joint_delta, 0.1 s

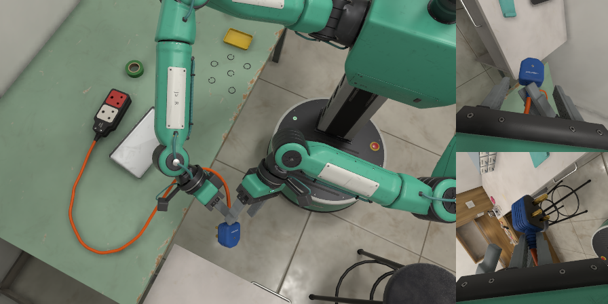R joints -48 129 25 91 4 48 4, 645 -305 223, 22 80 -56, -34 -48 -81, 15. L joints 83 -16 -73 72 -142 86 135, 639 -280 251, 65 -23 -72, 56 -50 66, 74. Torso joints 604. Camera 809 -270 1097, -34 -11 -93, -36 93 2

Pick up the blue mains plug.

R501500499501500498502485 L513490474463524481514500
